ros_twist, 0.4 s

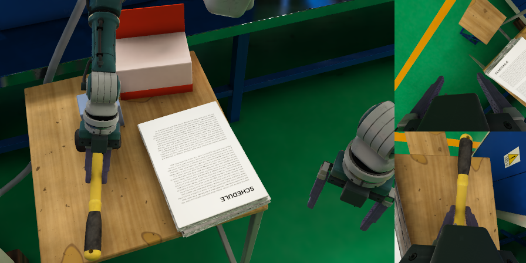R 374 -202 58, 39 -2 -92, 52 -82 24, 23. L 308 288 212, 0 0 -100, 0 -100 0, 80. Camera 693 216 848, -54 -28 -80, -45 89 0

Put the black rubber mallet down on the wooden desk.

right_twist: {linear: {x: 0.008, y: -0.007, z: -0.070}, angular: {x: 0.01, y: 0.02, z: 0.00}}
right_gripper: {position: 0.000}
left_twist: {linear: {x: 0.000, y: 0.000, z: 0.000}, angular: {x: 0.00, y: 0.00, z: 0.00}}
left_gripper: {position: 0.080}
